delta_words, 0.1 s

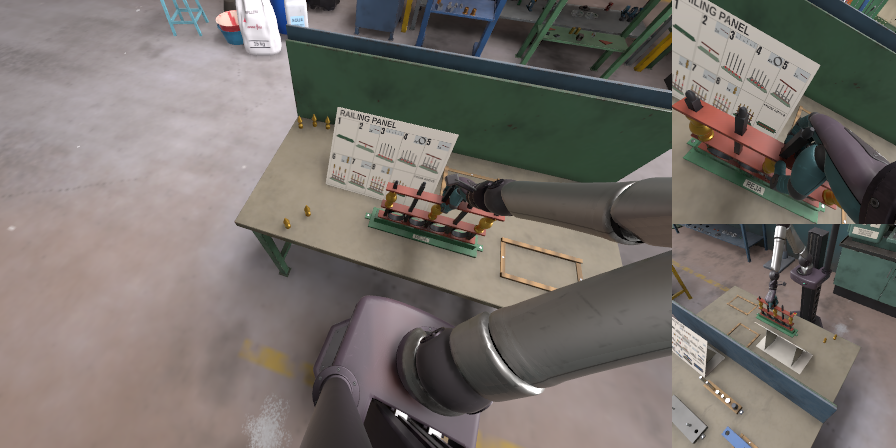R 326 628 409, -24 97 4, 30 4 95, 12, tips 18 26 108, 17 66 109, 5 40 64, -10 43 56, -22 42 51. Base. Head 25 62. Camera 834, 0 88 47, 100 0 0

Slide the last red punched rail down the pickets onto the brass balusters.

R right 1 down 2 near 2 tipaway 2 close 12t502524487i505477485m500500500r500500500l501500500 B500500500
